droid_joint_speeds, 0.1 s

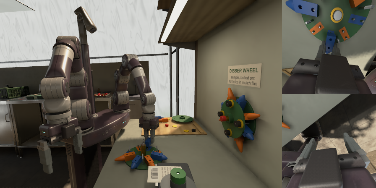R joints 52 -14 34 113 0 47 -52, 230 -402 147, 1 0 -100, 0 -100 0, 94. L joints -34 16 30 100 0 34 -56, 363 -13 48, 0 0 -100, -100 0 0, 24. Torso joints 615. Base. Camera 634 -662 403, -43 89 -15, 90 43 -4

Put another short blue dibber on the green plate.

[0.00, 0.00, 0.00, 0.00, 0.00, 0.00, 0.00, 0.00, -0.01, 0.04, 0.03, 0.00, 0.00, -0.07, 0.01, 1.00, 0.000, 0.000, 0.000, 0.00]
